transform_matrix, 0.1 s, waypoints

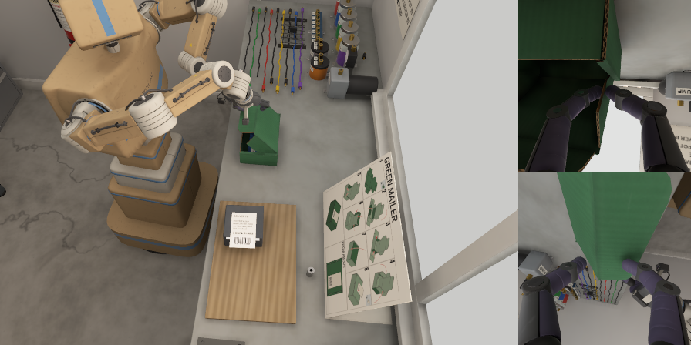R 482 2 181, 10 48 -87, -98 -9 -16, 44, tips 0 -31 146, 0 30 147. L 483 84 93, 86 -13 -49, 9 99 -11, 2, tips 0 9 146, 0 -9 146. Base. Camera 653 -834 1101, -9 53 -84, 98 19 2
right matrix: 0.159 -0.982 0.101 0.482 -0.874 -0.092 0.477 0.002 -0.459 -0.164 -0.873 0.181; gripper: 0.044; thumb: 0.000 -0.031 0.146; index: 0.000 0.030 0.147
left matrix: -0.499 0.089 0.862 0.483 -0.047 0.990 -0.130 0.084 -0.865 -0.105 -0.490 0.093; gripper: 0.002; thumb: 0.000 0.009 0.146; index: 0.000 -0.009 0.146
base: 0.000 0.000 0.000

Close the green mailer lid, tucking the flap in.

right matrix: 0.170 -0.978 0.118 0.482 -0.871 -0.094 0.483 0.002 -0.461 -0.185 -0.868 0.171
left matrix: -0.502 0.089 0.860 0.483 -0.042 0.991 -0.127 0.083 -0.864 -0.100 -0.494 0.093; gripper: 0.008; thumb: 0.000 0.013 0.146; index: 0.000 -0.014 0.147
base: 0.000 -0.001 -0.001
